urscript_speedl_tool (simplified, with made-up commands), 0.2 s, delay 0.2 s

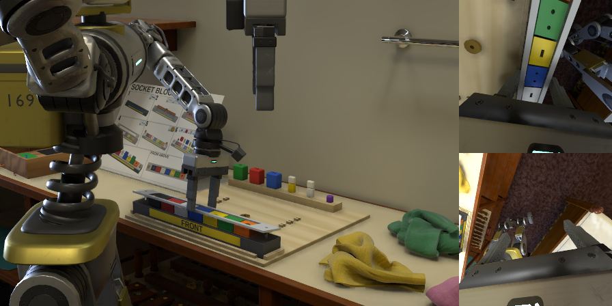R 41 132 835, 0 100 0, 0 0 -100, 110. L -66 505 1511, -11 99 -12, -67 -16 -72, 59. Base. Camera 1361, 0 24 97, 100 0 0

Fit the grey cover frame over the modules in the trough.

right: speedl(in_tool([0.000, 0.000, 0.000, 0.00, 0.00, 0.00]), a=5)
right: rq_move(0)
left: speedl(in_tool([0.000, 0.008, 0.002, 0.20, -0.02, 0.00]), a=5)
left: rq_move(134)
set_base([0.000, 0.000, 0.00])
